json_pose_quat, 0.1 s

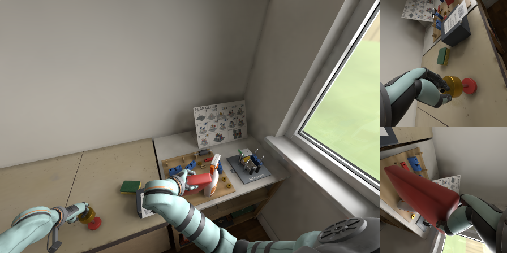R 356 -168 977, -19 -67 -72, 95 -31 4, 0, tips 11 31 103, 16 43 104, 3 42 102. L 470 289 833, 15 31 -94, -66 74 14, 10, tips 11 -31 104, 18 -49 104, 2 -57 106. Base. Head -22 36. Camera 94 -31 1486, 73 -30 -62, -37 -93 2
{"right": {"position": [0.356, -0.168, 0.977], "rotation": [0.233, 0.757, 0.537, -0.291], "gripper": 0.000, "thumb": [0.011, 0.031, 0.103], "index": [0.016, 0.043, 0.104], "middle": [0.003, 0.042, 0.102]}, "left": {"position": [0.470, 0.289, 0.833], "rotation": [0.123, -0.339, 0.925, 0.120], "gripper": 0.010, "thumb": [0.011, -0.031, 0.104], "index": [0.018, -0.049, 0.104], "middle": [0.002, -0.057, 0.106]}, "base": [0.000, 0.000, 0.000], "head": [-0.384, 0.627]}

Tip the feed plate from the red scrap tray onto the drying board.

{"right": {"position": [0.357, -0.168, 0.978], "rotation": [0.234, 0.757, 0.536, -0.289], "thumb": [0.012, 0.060, 0.087], "index": [0.016, 0.029, 0.098], "middle": [0.005, 0.031, 0.096]}, "left": {"position": [0.470, 0.289, 0.834], "rotation": [0.124, -0.339, 0.925, 0.119], "gripper": 0.015, "thumb": [0.012, -0.029, 0.104], "index": [0.019, -0.063, 0.105], "middle": [0.004, -0.049, 0.103]}, "head": [-0.381, 0.628]}
